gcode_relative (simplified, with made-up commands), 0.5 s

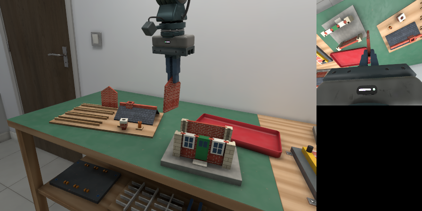R 671 125 213, 16 7 -98, -36 93 0, 7. Camera 361 -291 305, 50 80 -33, 85 -52 5

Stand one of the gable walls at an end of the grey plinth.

G91 G1 X46.8 Y-103.2 Z4.3 A-0.3 B-0.2 C13.2 S7.6
